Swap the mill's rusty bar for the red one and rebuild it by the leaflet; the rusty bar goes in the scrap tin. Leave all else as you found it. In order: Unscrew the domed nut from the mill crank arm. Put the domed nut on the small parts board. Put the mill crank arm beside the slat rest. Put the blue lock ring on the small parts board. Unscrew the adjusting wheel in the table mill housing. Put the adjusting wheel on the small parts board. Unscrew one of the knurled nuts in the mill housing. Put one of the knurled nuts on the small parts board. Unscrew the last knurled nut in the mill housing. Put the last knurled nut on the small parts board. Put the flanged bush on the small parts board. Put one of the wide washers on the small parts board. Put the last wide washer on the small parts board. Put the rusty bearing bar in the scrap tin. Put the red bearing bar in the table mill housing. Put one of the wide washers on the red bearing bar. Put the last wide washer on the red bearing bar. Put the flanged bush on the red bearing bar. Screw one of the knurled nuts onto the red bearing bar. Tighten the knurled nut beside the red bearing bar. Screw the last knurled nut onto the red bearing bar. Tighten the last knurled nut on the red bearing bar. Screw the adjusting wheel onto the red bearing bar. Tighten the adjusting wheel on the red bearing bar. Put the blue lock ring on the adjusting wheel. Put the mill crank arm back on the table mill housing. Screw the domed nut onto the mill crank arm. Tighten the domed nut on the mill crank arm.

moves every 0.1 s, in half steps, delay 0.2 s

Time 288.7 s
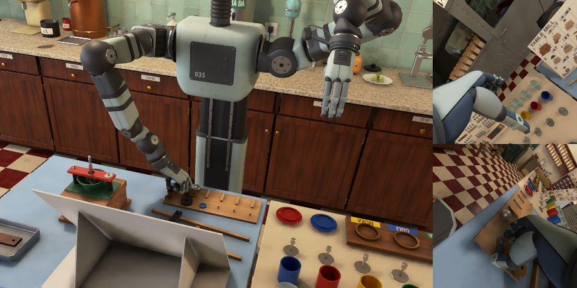C531 R482695496500600500597500474010t515523590i515555591m505536562r492534555e428584496 L567585440500600500525500597081t513510603i518411604m503411605r489410602e616551509

Rt500498500i500499500
Rt500501499i501498499m500500499
Rt500502498i501497498m500500497r500500497
Rt500504499i500496499
R498494504t500504499i500496499m500500497
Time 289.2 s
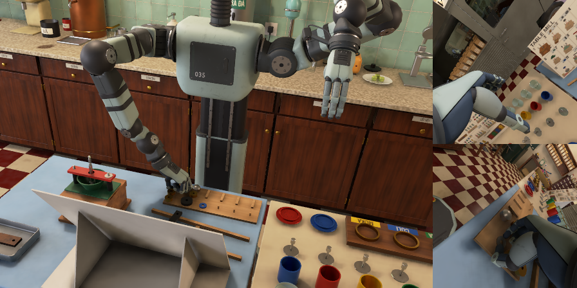C531 R482695496500600500597500474009t515523590i515553591m505536562r492534555e428584496 L568585440500600500525500597081t513510603i518411604m503411605r489410602e616551509

R500486503i500495499m500500497r500500498
R500482500t500505498i501494498r500500498
R498478501m500500497r500500498
R496468501500502500500
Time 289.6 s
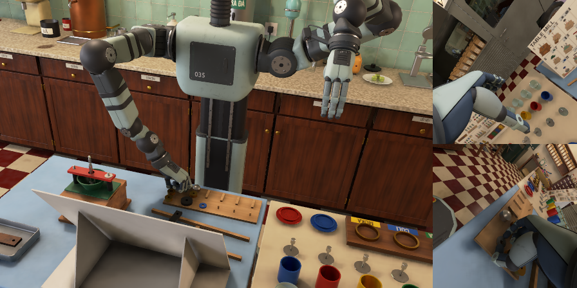C531 R482693496500600500597500474009t515523591i515553592m505536558r492534552e428582496 L567585440500600500525500597081t513510603i518411604m503411605r489410602e616551509

R487458498500508500500m500500497r500500498
R469446492502516499500
R451436487502522499500
R437430483499532498500m500501499r500501498e446432553
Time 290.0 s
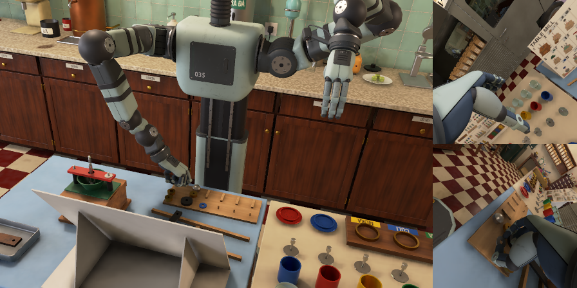C531 R480685495500600500595500470008t515524591i515553592m505536555r492534549e425573499 L568585439500600500525500597081t513510603i518411604m503411605r489410602e616551509

R430428481500540500500e446430563
R428426481500548500500
R426426480500552500500
R426430480500556500500m500501499r500501499
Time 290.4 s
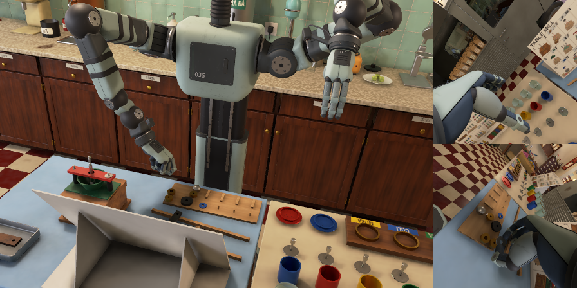C531 R468672491500600500587500451009t515524591i515553592m505537553r492535548e416561508 L567585440500600500525500597081t513510603i518411604m503411605r489410602e616551509

R424434477500560500500
R421438476501560502500
R417440475501560502500
R412448473500560500500
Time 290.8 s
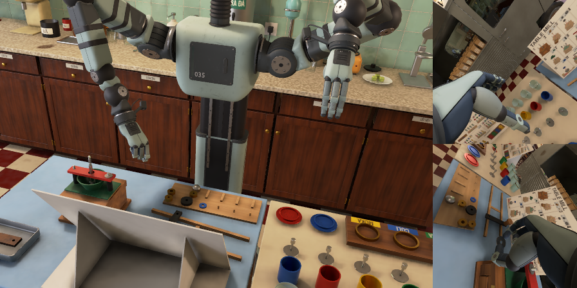C531 R449655486501600500554500416009t515524591i515553592m505538553r492536546e411543529 L567585440500600500525500597081t513510603i518411604m503411605r489410602e616551509

R410456473498558501500
R406464471500556503500
R403476471501550502500
R407502473500544500500
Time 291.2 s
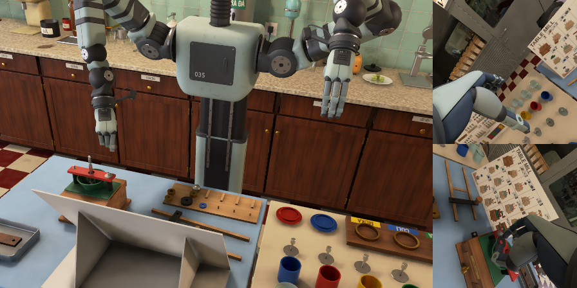C531 R430644480500600500512500401009t515524591i515553592m505538552r492536546e415534538 L567585440500600500525500597081t513510603i518411604m503411605r489410602e616551509

R417528475500538500500
R441550485501528502500
R472562495500518503500
R492552499498510501500
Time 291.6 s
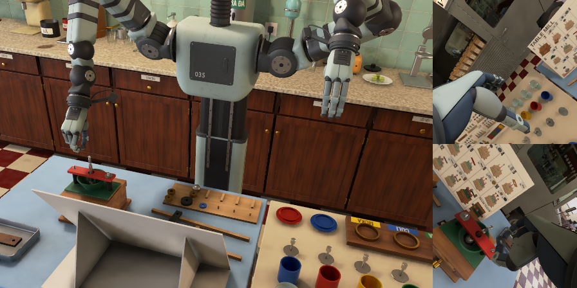C531 R411646474501600500480500402009t515524591i515553592m505538552r492536546e413538533 L567585440500600500525500597081t513510603i518411604m503411605r489410602e616551509

R500532503
R501514504
R501504504
hold
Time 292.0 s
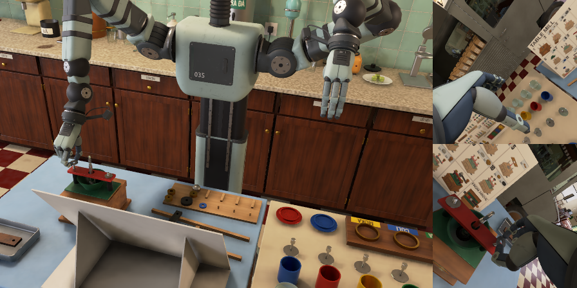C531 R409655473500600500474500403009t515524591i515553592m505538552r492536546e411544528 L567585439500600500525500597081t513510603i518411604m503411605r489410602e616551509

hold
hold
hold
R497500500
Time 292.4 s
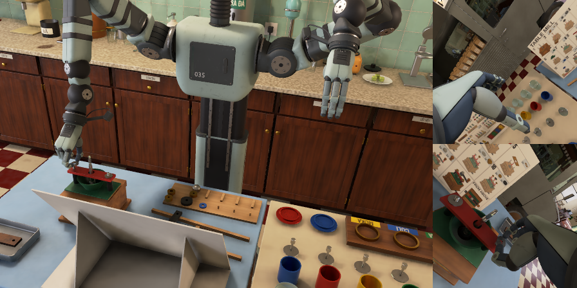C531 R409656473500600500474500403009t515524591i515553592m505538552r492536546e411544527 L567585440500600500525500597081t513510603i518411604m503411605r489410602e616551509

R494502500
R496504501
R497508503
R498510501
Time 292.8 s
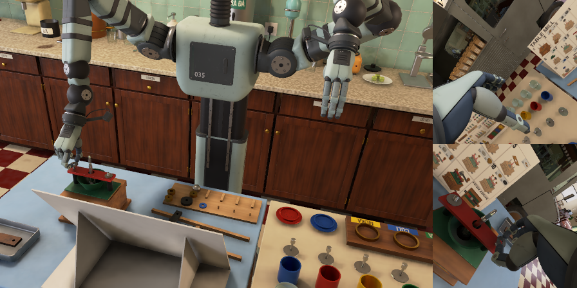C531 R408657473500600500474500403009t515524591i515553592m505538552r492536546e410545527 L567585440500600500525500597081t513510603i518411604m503411605r489410602e616551509

R501512502
R501512502
R500510503
R500506503
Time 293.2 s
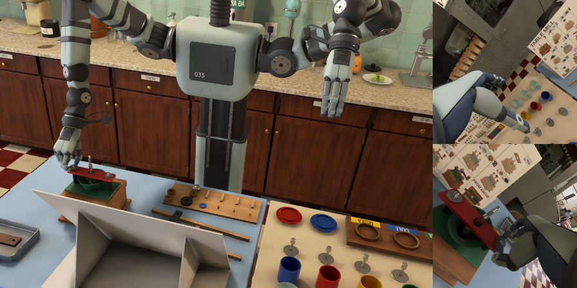C531 R408659473500600500474500403009t515524591i515553592m505538552r492536546e410547525 L567585440500600500525500597081t513510603i518411604m503411605r489410602e616551509

hold
hold
Rt500502499i501497498
Rt499500500i500499500
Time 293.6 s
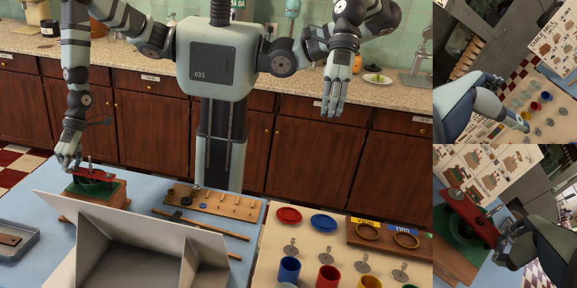C531 R408660473500600500474500403009t515524591i515553592m505538552r492536546e409548525 L567585440500600500525500597081t513510603i518411604m503411605r489410602e616551509

Rt500499500i500501500
hold
Rt500498500i500502500
Rt500498500i500502500
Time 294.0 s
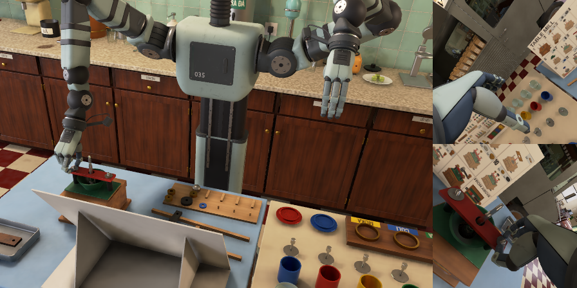C531 R408660473500600500474500403010t515523591i515553592m505538552r492536546e409548525 L567585440500600500525500597081t513510603i518411604m503411605r489410602e616551509

Rt500496500i499505500
Rt500496500i499506501
hold
Rt500499500m500499501r500499501
R498490501
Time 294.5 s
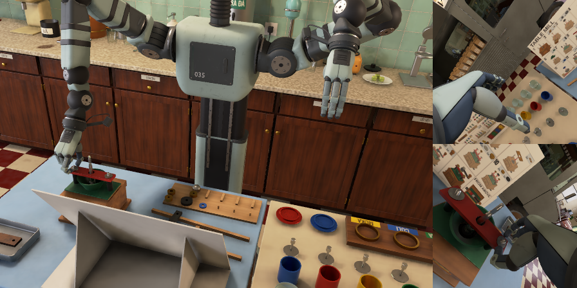C531 R408660473500600500474500403017t515519591i514558592m505538552r492536546e409548525 L567585440500600500525500597081t513510603i518411604m503411605r489410602e616551509

R498474501i500499499
R500454503t499501500m500499504r500499504
R501434502t499502500m500499506r500499505
R501428502t500502500m500499506r500498505e521452540
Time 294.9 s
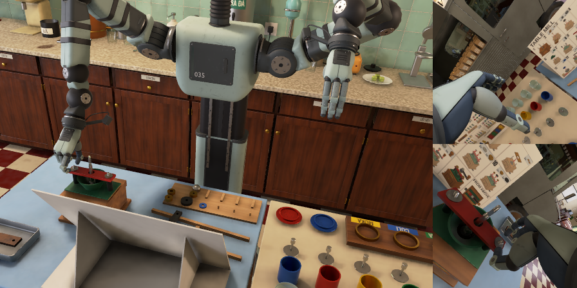C531 R408658473500600500474500403017t515518591i514559592m505537553r492535547e410546526 L567585440500600500525500597081t513510603i518411604m503411605r489410602e616551509

R500434503m500500505r500500505e519460539
R498454501
R498480501m500500502
Rr500500501
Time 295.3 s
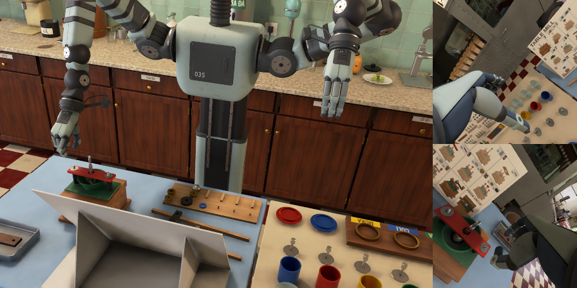C531 R408644473500600500474500403015t514520591i514559591m505536560r492533553e414536535 L567585440500600500525500597081t513510603i518411604m503411605r489410602e616551509

Rm500500501
hold
Rt500499501i500501502m500500501
Rt500495507i500507509m499501510
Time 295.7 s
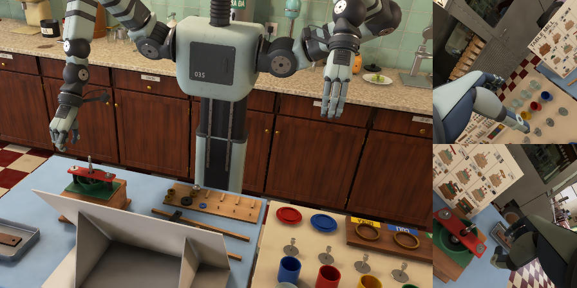C531 R408641473500600500474500403014t514521591i514559591m505536562r492534555e415535536 L567585439500600500525500597081t513510603i518411604m503411605r489410602e616551509

Rt500484513i501519514m499509528
Rt501474512i504526511m499534540
Rt499475507i505520505m501551533
Rt498483500i505511499m501541516
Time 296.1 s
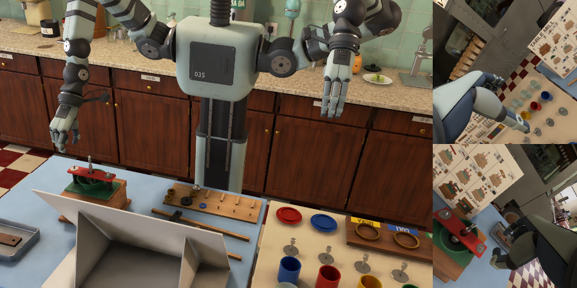C531 R408641473500600500474500403031t514512600i514572604m504539580r492534555e415535536 L567585440500600500525500597081t513510603i518411604m503411605r489410602e616551509

Ri503505499m501527503
hold
hold
hold
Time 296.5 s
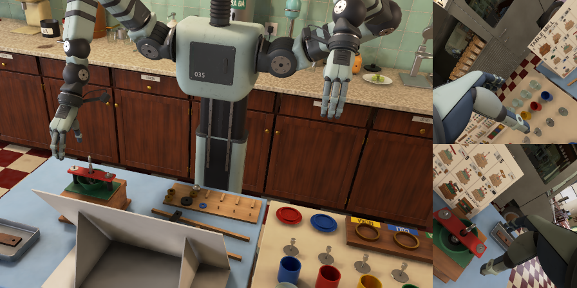C531 R408641473500600500474500403081t513491603i519587605m505584605r492534555e415535536 L567585440500600500525500597081t513510603i518411604m503411605r489410602e616551509

hold
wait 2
R519490507500496500500t500508502i500495502m500498500
R540484513500490500500t500511501i500491501m500495499
R565492520500480500500t500514501i500489501m500491500
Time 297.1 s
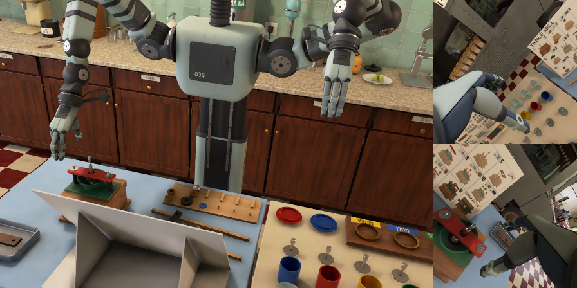C531 R409641473500600500475500403081t512490603i520590604m505590606r492534555e415535536 L567585440500600500525500597081t513510603i518411604m503411605r489410602e616551509

R588504527500466500500t500513500i500489500m500489500
R597518529499452498500t500512500i500490499m500489500
R597530529499442498500t500512500i500489500m500489500
R594542529500432500500t500505500i500489500m500489500
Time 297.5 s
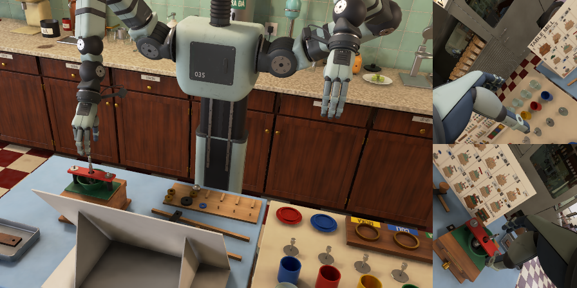C531 R427642478500600500500500400057t512507604i520575605m505578605r492534555e418533537 L568585440500600500525500597081t513510603i518411604m503411605r489410602e616551509

R594550529502426499500t500504500i500495500m500489500
R590556527500424497500t500503500i500495500m500495500
R586560525499424498500m500495500
R585566527499424498500t500503500i500497500m500499500
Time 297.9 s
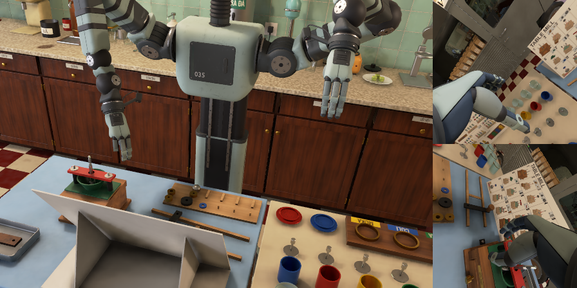C531 R446651483500600501545501411040t512513604i520566605m505566605r492534555e414539531 L567585440500600500525500597081t513510603i518411604m503411605r489410602e616551509

R583570525499428498500t500499500i500499500m500499500
R581572525499436498500t500501500i500499500m500499500
R576572523500446500500t500499500i501500500
R562568520500460500500t500501500i501500500
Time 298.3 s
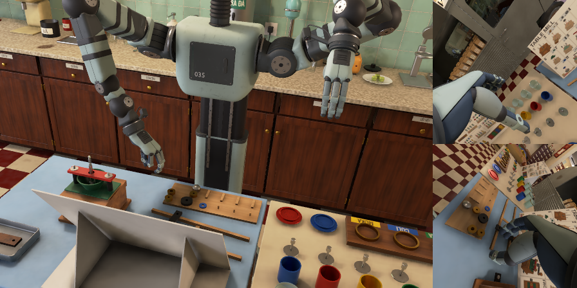C531 R467668488500600500588500453036t512515604i520563605m505564605r492534555e417557510 L567585440500600500525500597081t513510603i518411604m503411605r489410602e616551509

R543564516499472498500i500501500
R522550510499486498500
R505534506500494500500
R497516503
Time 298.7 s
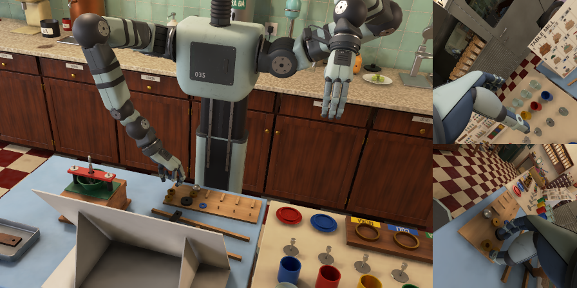C531 R477681491500600500596500473035t513516604i520563605m505563605r492534555e423568501 L568586439500600500525500597081t513510603i518411604m503411605r489410602e616551509

hold
hold
hold
R497512503
R495522504
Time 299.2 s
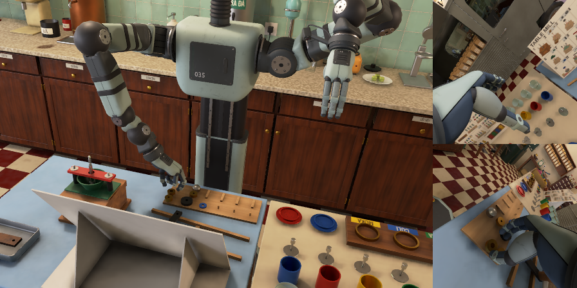C531 R477684491500600500597500475035t513516604i520564605m505563605r492534555e425573499 L567585440500600500525500597081t513510603i518411604m503411605r489410602e616551509

R495524504
R497520503
hold
R498502501
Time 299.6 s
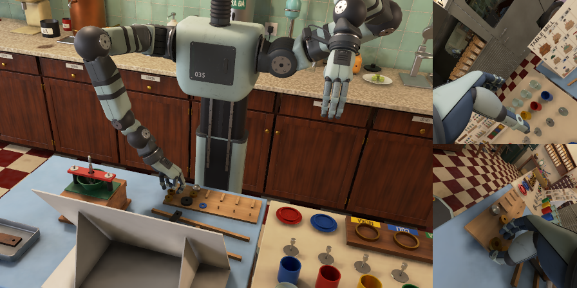C531 R477688491500600500597500474035t513516604i520564605m505563605r492534555e425578498 L567585440500600500525500597081t513510603i518411604m503411605r489410602e616551509

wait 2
Rt500501500i500498500m500498500
Rt500505500i500495500m500495500
hold
Ri500495500m500495500
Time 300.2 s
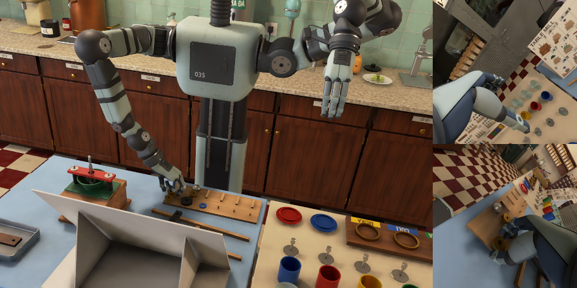C531 R477689491500600500597500474034t513516604i520563605m505562605r492534555e425578498 L567585440500600500525500597081t513510603i518411604m503411605r489410602e616551509

Rt500504500i500495500m500495500
Rt500504500i500495500m500495500
Rt500504500i500495500m500495500
Rt500499500i500495500m500499500
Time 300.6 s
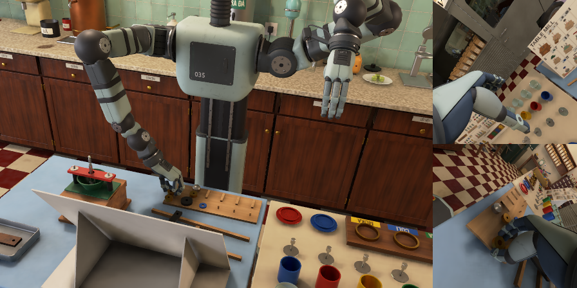C531 R477689491500600500597500474023t513521604i520556605m505556605r492534555e424578498 L567585440500600500525500597081t513510603i518411604m503411605r489410602e616551509

Rt500505499i500498499m500498499
Rt501512497i499496499m500495498r500500498
Rt501516496i499496498m500494497
R500490503t501511497m500495498r500500497
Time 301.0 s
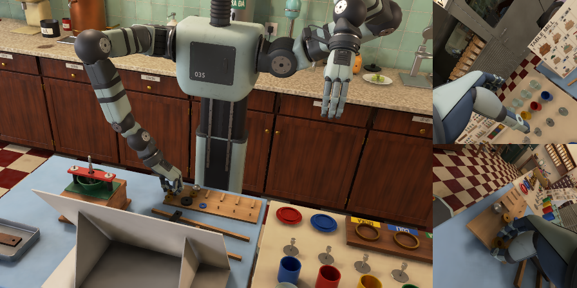C531 R477689491500600500597500474021t513521605i520554606m505555606r492534555e424578498 L567585440500600500525500597081t513510603i518411604m503411605r489410602e616551509

R500478503t501511497i499494498m500494498
R497462500500504500500t501511497m500493498r500500498
R492450499500510500500t501512497r500500498
R475438493500522500500r500500498
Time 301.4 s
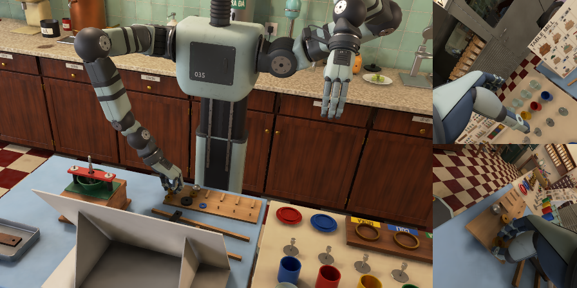C531 R477687491500600500597500474019t513523604i520554605m505555605r492534552e424576499 L567585439500600500525500597081t513510603i518411604m503411605r489410602e616551509

R457428484500534500500r500500498
R446420481500548500500t501513496r500500498
R439420479500560500500i499494498r500500498
R438420477500568500500r500501498
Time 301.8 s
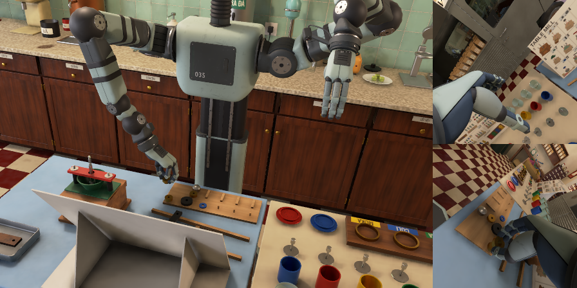C531 R472674489500600500591500459018t513523604i520554605m505554606r492534550e420563505 L568585439500600500525500597081t513510603i518411604m503411605r489410602e616551509

R436422476500574500500t501515496i499493498m499492497
R434426476500576500500m499491496
R431428473500578500500r500501499
R425434470501576502500
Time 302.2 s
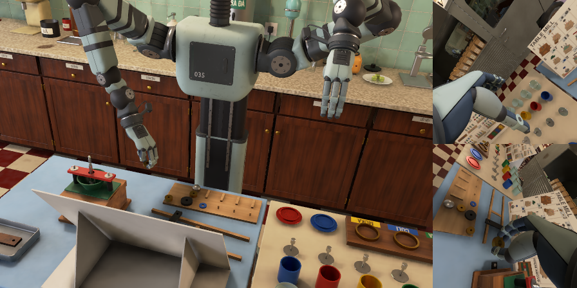C531 R458657484500600500560500420018t513523604i520554605m505554606r492535548e415546520 L567585440500600500525500597081t513510603i518411604m503411605r489410602e616551509

R420440469501572502500e549446537
R416452468500564500500e537464526
R413466467500554500500e526480512
R420482469498540501500e509498498
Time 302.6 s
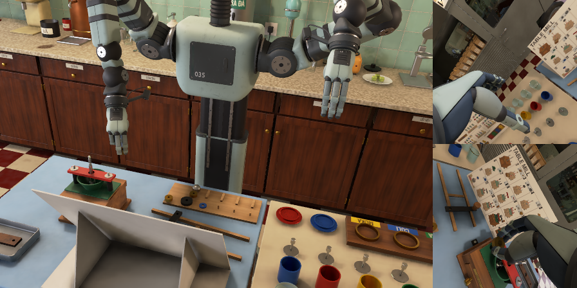C531 R439641477500600500502500400018t513523604i520554605m505554605r492536547e426530533 L568585440500600500525500597081t513510603i518411604m503411605r489410602e616551509

R432498474498526501500
R458512486500514500500
R482518497
R494512502
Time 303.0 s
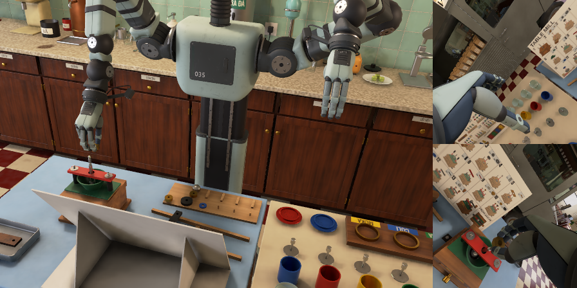C531 R425638471500600500476500403018t513523604i520554605m505554605r492536547e426530532 L567585440500600500525500597081t513510603i518411604m503411605r489410602e616551509

R500504503
hold
hold
hold
